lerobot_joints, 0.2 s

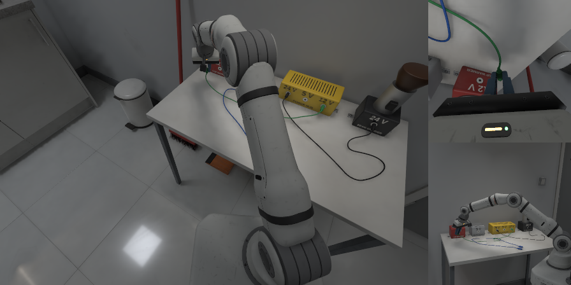R joints -21 49 64 -10 44 22, 791 248 75, 42 3 -91, -8 100 -1, 12. Torso joints 326. Camera -4 155 598, 58 4 -81, 7 -100 0
{"j1.pos": -20.8, "j2.pos": 48.6, "j3.pos": 63.7, "j4.pos": -10.2, "j5.pos": 44.2, "j6.pos": 22.2, "grip.pos": 11, "t1.pos": 326.4}

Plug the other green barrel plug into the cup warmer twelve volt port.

{"j1.pos": -22.1, "j2.pos": 49.9, "j3.pos": 61.4, "j4.pos": -19.2, "j5.pos": 49.8, "j6.pos": 45.9, "grip.pos": 0, "t1.pos": 326.4}
